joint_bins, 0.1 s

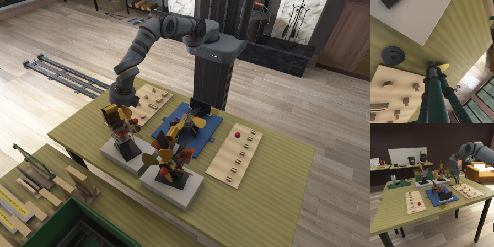R joints 1 -1 60 60 -41 65 -83, 733 -99 21, 11 -33 -94, 97 -17 17, 16. Torso joints 715. Base. Camera 1177 529 745, -59 -35 -73, -52 85 1

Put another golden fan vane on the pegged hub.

126 127 119 136 127 128 134 13 128 128 128 128
